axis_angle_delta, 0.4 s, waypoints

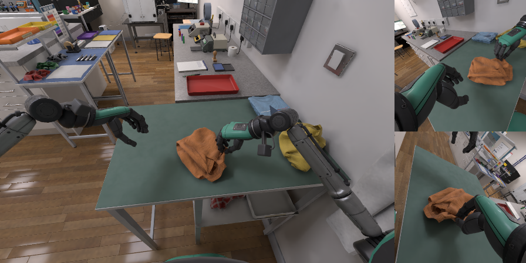R 426 -138 977, 5 9 -99, 53 84 10, 0, tips 16 43 122, 20 58 125, 5 58 126, -12 52 122, -27 54 110. L 443 145 1061, -13 -41 -90, -87 48 -9, 40, tips 15 -19 125, 21 -74 126, 4 -75 125, -13 -74 122, -28 -77 110. Base. Head -5 44. Camera 94 -7 1422, 70 -6 -71, -9 -100 0

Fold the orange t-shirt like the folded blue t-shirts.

right position: 2.3 1.2 7.7; rotation: 0.75 -0.59 -0.31 6.2; thumb: 0.3 2.3 -1.1; index: 0.0 -1.7 -0.7; middle: 0.0 -1.0 -0.5; ring: 0.0 -0.1 0.0; little: 0.0 0.0 0.0
left position: 0.0 0.0 0.0; gripper: 4.0; thumb: 0.0 0.1 0.0; index: 0.0 0.0 0.0; middle: 0.0 0.0 0.0; ring: 0.0 0.0 0.0; little: 0.0 0.0 0.0
base: 0.0 0.0 0.0
